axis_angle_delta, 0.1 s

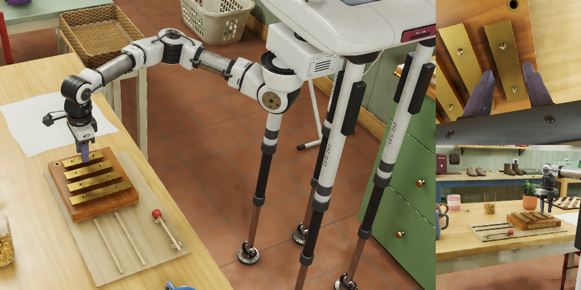R 804 -145 78, 0 0 -100, 1 -100 0, 38. Camera 1137 1140 1182, -41 -66 -63, -88 47 7

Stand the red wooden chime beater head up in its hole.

position: -1.0 2.4 2.0; rotation: 0.24 0.23 -0.94 8.0; gripper: 3.1
